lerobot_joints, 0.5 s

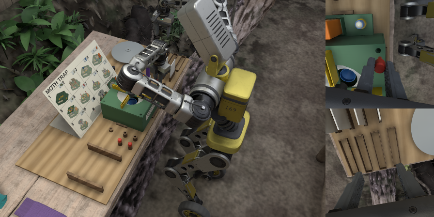R joints 114 65 -106 94 -80 95 -62, 446 -364 217, 0 0 -100, 100 1 0, 55. L joints 113 10 -100 108 -70 78 -11, 325 -31 189, 0 0 -100, -97 26 0, 18. Torso joints 347. Base. Camera -113 1003 1289, 24 -60 -76, -92 -40 3
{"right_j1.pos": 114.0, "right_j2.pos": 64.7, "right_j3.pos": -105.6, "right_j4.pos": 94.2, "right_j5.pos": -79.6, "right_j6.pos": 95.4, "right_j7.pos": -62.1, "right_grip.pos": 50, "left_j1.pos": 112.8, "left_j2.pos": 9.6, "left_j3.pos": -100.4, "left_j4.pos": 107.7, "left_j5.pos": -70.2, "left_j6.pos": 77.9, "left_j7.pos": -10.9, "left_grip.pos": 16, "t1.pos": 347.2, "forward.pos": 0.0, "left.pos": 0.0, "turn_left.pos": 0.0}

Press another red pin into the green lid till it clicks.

{"right_j1.pos": 114.0, "right_j2.pos": 64.7, "right_j3.pos": -105.6, "right_j4.pos": 94.1, "right_j5.pos": -79.6, "right_j6.pos": 95.3, "right_j7.pos": -62.1, "right_grip.pos": 50, "left_j1.pos": 111.7, "left_j2.pos": 8.5, "left_j3.pos": -100.8, "left_j4.pos": 106.5, "left_j5.pos": -70.9, "left_j6.pos": 77.1, "left_j7.pos": -10.9, "left_grip.pos": 0, "t1.pos": 347.3, "forward.pos": 0.0, "left.pos": 0.0, "turn_left.pos": 0.0}
